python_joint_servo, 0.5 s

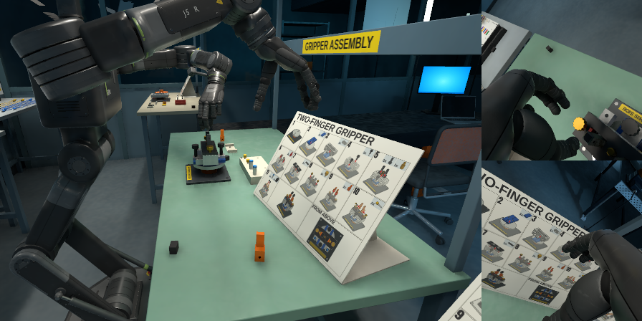R joints 99 71 -78 93 80 -75 23, 511 -419 329, 0 0 -100, 100 0 0, 96, tips 15 -12 123, 21 106 124, 4 106 125, -13 107 122, -28 104 102. L joints 94 22 -96 95 121 -60 -51, 378 -43 205, 0 1 -100, 41 91 0, 38, tips 15 -21 124, 24 -73 125, 6 -73 125, -10 -40 66, -21 -39 59. Torso joints 371. Base. Camera 296 -995 429, 19 92 -35, 98 -20 0
right.servo_j([1.720, 1.239, -1.369, 1.628, 1.392, -1.307, 0.396])
right.gripper.move(0.096)
right.move_thumb(0.015, -0.012, 0.123)
right.move_index(0.021, 0.106, 0.124)
right.move_middle(0.004, 0.106, 0.125)
right.move_ring(-0.013, 0.107, 0.122)
right.move_little(-0.028, 0.104, 0.102)
left.servo_j([1.647, 0.387, -1.670, 1.651, 2.119, -1.044, -0.888])
left.gripper.move(0.038)
left.move_thumb(0.015, -0.021, 0.124)
left.move_index(0.024, -0.073, 0.125)
left.move_middle(0.006, -0.073, 0.125)
left.move_ring(-0.010, -0.040, 0.066)
left.move_little(-0.021, -0.039, 0.059)
torso.move(0.371)
base.move(0.000, 0.000, 0.000)

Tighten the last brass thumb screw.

right.servo_j([1.717, 1.237, -1.362, 1.625, 1.391, -1.312, 0.393])
left.servo_j([1.915, 0.550, -1.924, 1.991, 1.721, -0.664, 0.087])
left.gripper.move(0.037)
left.move_thumb(0.015, -0.021, 0.125)
left.move_ring(-0.010, -0.040, 0.065)
torso.move(0.370)
